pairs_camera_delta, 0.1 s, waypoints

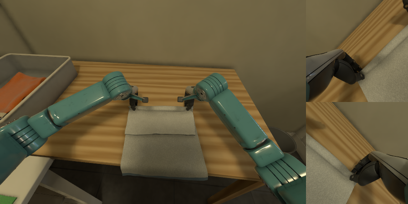R 159 17 614, 0 70 72, 1 -72 70, 3, tips 17 34 124, 22 52 125, 5 51 125. L -86 15 616, 0 70 71, -8 71 -70, 3, tips 16 -31 125, 22 -49 125, 2 -49 126. Base. Head 6 46. Camera 495, 0 -70 -72

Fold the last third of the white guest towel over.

R: position x=+12 y=-2 z=-4 rotation rx=+1.9 ry=+1.0 rz=+1.0 grip=-3 thumb thumb_x=+2 thumb_y=+29 thumb_z=-12 index index_x=-3 index_y=-19 index_z=-9 middle middle_x=+0 middle_y=-9 middle_z=-5 | L: position x=+13 y=-12 z=+5 rotation rx=+1.8 ry=+1.9 rz=+1.4 grip=-2 thumb thumb_x=+2 thumb_y=-33 thumb_z=-13 index index_x=-4 index_y=+20 index_z=-10 middle middle_x=+3 middle_y=+9 middle_z=-5 | base forward=+1 left=+0 turn_left=+0.0 | head pan=-0.9 tilt=-0.3
